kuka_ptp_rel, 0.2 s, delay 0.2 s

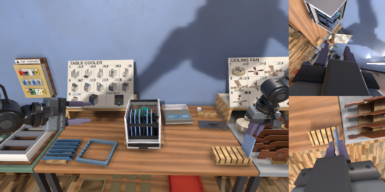R joints -46 46 -23 110 0 -48 85, 109 -338 162, 14 -10 -99, -58 -81 0, 15. L joints 16 54 -45 77 -49 41 114, 404 246 323, 14 -92 -35, 33 -29 90, 44. Torso joints 772. Base. Camera -100 330 608, 76 -48 -44, -55 -83 -3

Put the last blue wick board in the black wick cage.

R: PTP_REL {A1 0.82, A2 -0.62, A3 -0.26, A4 -1.51, A5 -0.12, A6 0.71, A7 -0.34}
